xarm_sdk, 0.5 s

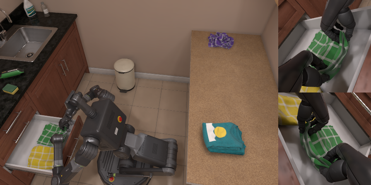R 528 -84 513, -2 -1 -100, 86 50 -2, 0, tips 17 42 123, 21 56 126, 4 56 125, -12 53 120, -27 52 109. L 532 43 513, -2 1 -100, -84 54 2, 0, tips 14 -40 125, 23 -55 127, 4 -57 126, -13 -48 122, -28 -49 110. Base. Camera -319 764 2130, 14 -64 -76, -98 -17 -3
right.set_servo_cartesian([527.7, -83.9, 513.3, -178.7, -0.2, 120.2])
right.set_gripper_position(0)
right.move_thumb(16.6, 41.5, 122.5)
right.move_index(21.0, 56.1, 125.9)
right.move_middle(4.0, 56.3, 125.0)
right.move_ring(-12.4, 53.3, 120.3)
right.move_little(-27.3, 51.6, 109.4)
left.set_servo_cartesian([531.6, 42.6, 513.3, 178.8, 0.1, -122.4])
left.set_gripper_position(4)
left.move_thumb(14.1, -40.4, 125.2)
left.move_index(23.2, -55.0, 126.8)
left.move_middle(4.2, -56.6, 126.0)
left.move_ring(-12.7, -47.7, 121.8)
left.move_little(-27.9, -49.4, 109.7)
base.move(0.0, 0.0, 0.0)

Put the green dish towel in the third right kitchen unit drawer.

right.set_servo_cartesian([518.1, -84.6, 500.4, -176.9, -0.2, 120.8])
right.move_thumb(17.1, 56.6, 116.4)
right.move_index(20.0, 42.2, 120.1)
right.move_middle(4.3, 51.3, 122.8)
right.move_ring(-12.4, 53.8, 120.6)
right.move_little(-27.3, 52.0, 109.4)
left.set_servo_cartesian([521.7, 43.5, 500.7, 177.0, -0.1, -123.4])
left.set_gripper_position(0)
left.move_thumb(17.4, -65.5, 114.4)
left.move_index(19.6, -40.5, 120.8)
left.move_middle(4.8, -48.4, 122.9)
left.move_ring(-12.6, -47.7, 121.7)
base.move(0.0, -0.1, 0.0)
